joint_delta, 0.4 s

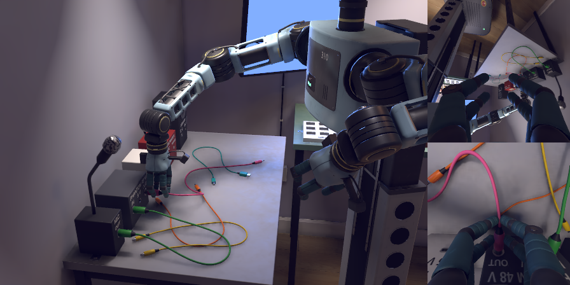R joints 74 24 -98 68 82 -71 -26, 535 -126 58, 0 0 -100, 30 96 0, 0, tips 18 -7 132, 19 10 132, -19 14 130, -19 -13 130. L joints 66 132 -76 137 -39 69 1, 247 314 294, 11 -66 -74, 99 17 0, 31, tips 19 24 131, 19 -23 131, -19 -23 131, -19 24 131. Torso joints 750. Base. Camera 549 1014 717, -14 -90 -41, -99 16 -2

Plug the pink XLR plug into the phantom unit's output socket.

R500492503477503500485499t500528482i500461471m500465477r500535477 L499498501499500500501499t500500500i500499500m500499500r500501500 B500500500
